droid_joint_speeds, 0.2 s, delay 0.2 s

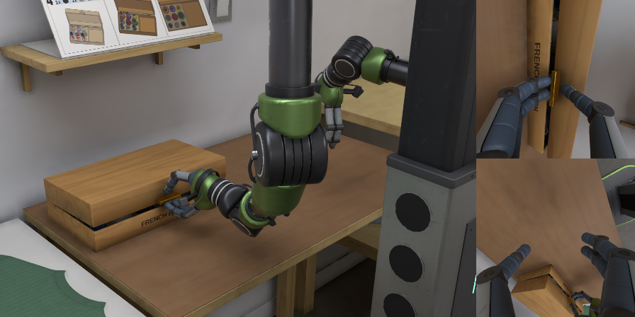R joints -14 -31 129 -28 -58 -136, 360 -200 1002, 16 1 -99, -91 38 -14, 79, tips 0 -49 146, 12 48 147, -12 48 147. L joints -30 -15 68 -136 -63 -39, 470 171 900, 87 19 -45, 45 2 89, 15, tips 0 16 146, 12 -16 146, -12 -16 147. Torso joints 802. Base. Camera -578 879 1527, 70 -60 -39, -65 -76 1

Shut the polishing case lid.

[0.00, 0.00, 0.00, 0.00, 0.00, 0.00, 0.37, 0.000, 0.000, 0.000, 0.000, 0.000, 0.000, 0.000, 0.000, 0.000, -0.02, 0.07, -0.20, -0.06, -0.15, 0.10, 0.89, 0.000, 0.000, 0.000, 0.000, 0.000, 0.000, 0.000, 0.000, 0.000, 0.000, 0.000, 0.000, 0.00]
